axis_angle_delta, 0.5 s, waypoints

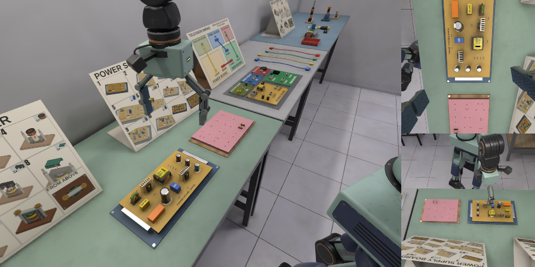R 422 366 226, -1 0 -100, 71 71 0, 138. Base. Camera -6 490 528, 71 -32 -63, -43 -90 -3

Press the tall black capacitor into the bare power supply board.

position: 1.2 -1.0 0.7; rotation: -0.52 -0.85 -0.05 0.3; gripper: 13.8
base: 0.0 0.0 0.0
